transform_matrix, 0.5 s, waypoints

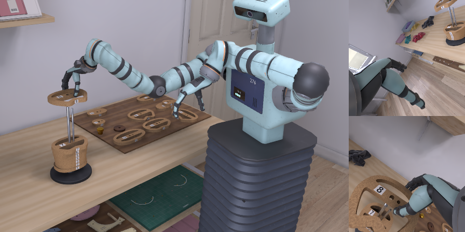R 673 -309 1096, 26 7 -96, 27 -96 0, 52, tips 12 6 105, 17 72 105, 3 70 105. L 431 120 1155, 0 0 -100, -100 0 0, 81, tips 13 10 103, 18 -89 104, 3 -90 105. Base. Camera 1075 1058 1668, -48 -77 -42, -86 51 6
right matrix: 0.926 0.273 0.260 0.673 0.264 -0.962 0.071 -0.309 0.269 0.003 -0.963 1.096; gripper: 0.052; thumb: 0.012 0.006 0.105; index: 0.017 0.072 0.105; middle: 0.003 0.070 0.105
left matrix: 0.000 -1.000 0.001 0.431 -1.000 0.000 0.000 0.120 0.000 -0.001 -1.000 1.155; gripper: 0.081; thumb: 0.013 0.010 0.103; index: 0.018 -0.089 0.104; middle: 0.003 -0.090 0.105
base: 0.000 0.000 0.000

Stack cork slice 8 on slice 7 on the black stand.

right matrix: 0.925 0.268 0.269 0.673 0.257 -0.963 0.075 -0.309 0.279 0.000 -0.960 1.067; gripper: 0.038; thumb: 0.014 0.027 0.103; index: 0.017 0.057 0.104; middle: 0.004 0.062 0.104
left matrix: 0.000 -1.000 0.002 0.431 -1.000 0.000 0.001 0.119 -0.001 -0.002 -1.000 1.155
